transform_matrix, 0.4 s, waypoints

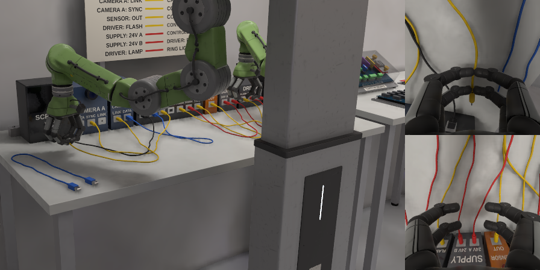R 503 -326 74, 0 0 -100, 6 100 0, 40, tips 19 -28 130, 18 28 131, -18 28 130, -18 -28 131. L 478 401 39, 0 0 -100, -24 97 0, 0, tips 18 9 131, 18 -5 131, -18 -8 130, -18 9 130. Base. Camera -959 972 551, 76 -57 -30, -60 -80 2
right matrix: -0.998 0.058 0.000 0.503 0.058 0.998 0.005 -0.326 0.000 0.005 -1.000 0.074; gripper: 0.040; thumb: 0.019 -0.028 0.130; index: 0.018 0.028 0.131; middle: -0.018 0.028 0.130; ring: -0.018 -0.028 0.131
left matrix: -0.970 -0.243 0.001 0.478 -0.243 0.970 0.002 0.401 -0.002 0.002 -1.000 0.039; gripper: 0.000; thumb: 0.018 0.009 0.131; index: 0.018 -0.005 0.131; middle: -0.018 -0.008 0.130; ring: -0.018 0.009 0.130
base: 0.000 0.000 0.000

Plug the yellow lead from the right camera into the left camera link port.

right thumb: 0.019 -0.028 0.131; middle: -0.018 0.028 0.131
left matrix: -0.998 -0.055 0.004 0.508 -0.055 0.998 -0.002 0.301 -0.004 -0.002 -1.000 0.081; thumb: 0.018 0.003 0.128; index: 0.018 0.005 0.126; middle: -0.018 -0.002 0.126; ring: -0.018 0.002 0.126
